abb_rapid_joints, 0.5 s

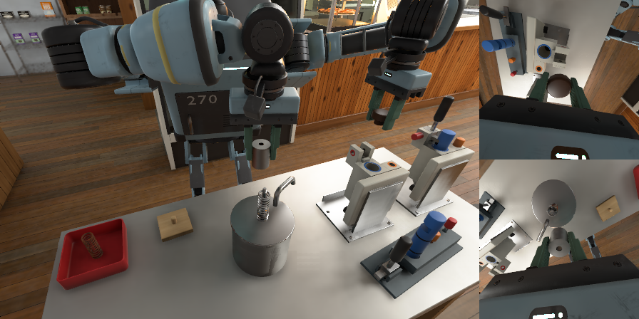R joints 132 3 -86 79 -76 97 -94, 483 50 264, 0 1 -100, -16 -99 -1, 34. L joints 154 70 -107 119 -71 100 149, 403 350 269, 0 0 -100, -98 -18 0, 40. Torso joints 403. Base. Camera 861 -51 538, -79 13 -60, 16 99 0
T_ROB_R: MoveAbsJ [132.1,3.3,-85.9,78.6,-75.7,97.0,-94.1], vmax, fine, tool0;
T_ROB_R: g_MoveTo 34.2;
T_ROB_L: MoveAbsJ [154.1,70.2,-106.7,118.5,-70.5,100.1,148.7], vmax, fine, tool0;
T_ROB_L: g_MoveTo 39.9;
Set_torso [403.1];
Set_base [0.0,0.0,0.0];

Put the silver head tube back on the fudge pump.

T_ROB_R: MoveAbsJ [130.3,0.6,-87.4,68.7,-78.4,96.5,-101.8], vmax, fine, tool0;
T_ROB_R: g_MoveTo 24.7;
T_ROB_L: g_MoveTo 30.2;
